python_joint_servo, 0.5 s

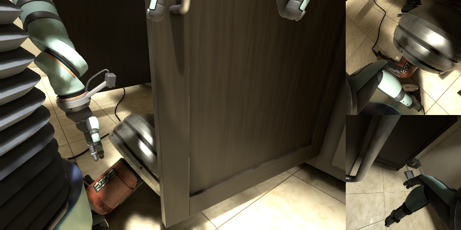R joints 56 9 -65 104 126 125 -147, 437 76 500, 0 0 -100, 100 0 0, 81, tips 13 -10 103, 18 89 104, 3 90 105. L joints -5 25 -32 84 162 48 -18, 189 247 219, 45 -42 -79, 49 -63 61, 81, tips 13 11 103, 18 -88 105, 4 -90 105. Torso joints 24. Camera 438 -109 494, -19 89 -42, 98 20 -3
right.servo_j([0.973, 0.152, -1.134, 1.815, 2.195, 2.186, -2.566])
right.gripper.move(0.081)
right.move_thumb(0.013, -0.010, 0.103)
right.move_index(0.018, 0.089, 0.104)
right.move_middle(0.003, 0.090, 0.105)
left.servo_j([-0.095, 0.441, -0.563, 1.465, 2.834, 0.833, -0.321])
left.gripper.move(0.081)
left.move_thumb(0.013, 0.011, 0.103)
left.move_index(0.018, -0.088, 0.105)
left.move_middle(0.004, -0.090, 0.105)
torso.move(0.024)

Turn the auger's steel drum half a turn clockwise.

right.servo_j([0.974, 0.153, -1.135, 1.817, 2.193, 2.189, -2.567])
left.servo_j([0.194, 0.601, -1.031, 1.237, 2.859, 0.701, 0.276])
left.move_thumb(0.013, 0.010, 0.103)
left.move_index(0.018, -0.089, 0.104)
left.move_middle(0.004, -0.089, 0.105)
